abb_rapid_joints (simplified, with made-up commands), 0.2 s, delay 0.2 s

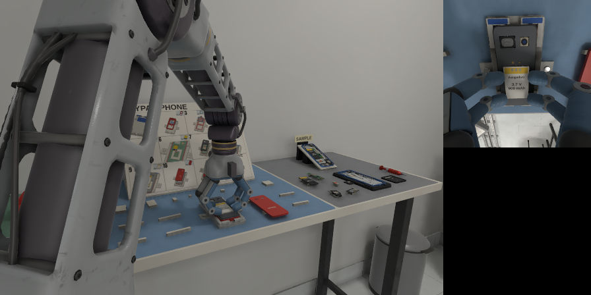R joints -7 19 100 0 62 51, 840 62 19, -1 -1 -100, 73 -69 0, 29, tips 18 -23 130, 18 22 130, -18 22 130, -18 -22 131. Torso joints 198. Base. Camera 279 -164 323, 90 37 -23, 38 -92 0
MoveAbsJ [-6.9,19.2,99.6,-0.3,61.7,50.5], v10, fine, tool0;
g_MoveTo 29.0;
Set_thumb [18.4,-23.3,129.6];
Set_index [18.4,21.8,129.7];
Set_middle [-18.4,21.8,130.4];
Set_ring [-18.4,-22.4,130.7];
Set_torso [198.3];
Set_base [0.0,0.0,0.0];

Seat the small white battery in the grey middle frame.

g_MoveTo 35.8;
Set_thumb [18.4,-26.6,130.6];
Set_index [18.4,25.8,130.7];
Set_middle [-18.4,26.3,130.4];
Set_ring [-18.4,-26.7,130.8];
